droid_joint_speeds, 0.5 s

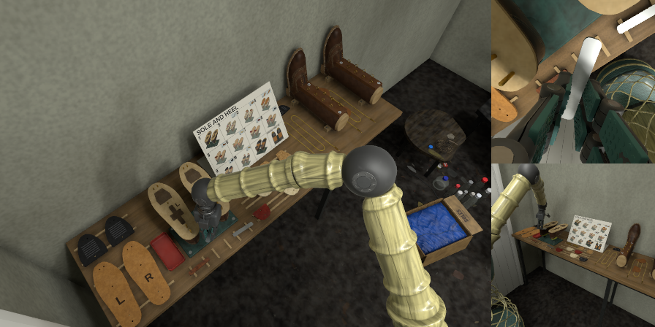R joints 138 5 36 96 -22 -54 88, 709 69 185, -11 14 -98, -74 -67 -1, 15. Torso joints 613. Base. Camera 267 175 1299, 46 -28 -84, -55 -83 -3

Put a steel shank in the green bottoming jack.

[-0.20, -0.03, 0.20, -0.44, -0.16, -0.44, -0.66, 0.89, 0.000, 0.000, 0.000, 0.000]
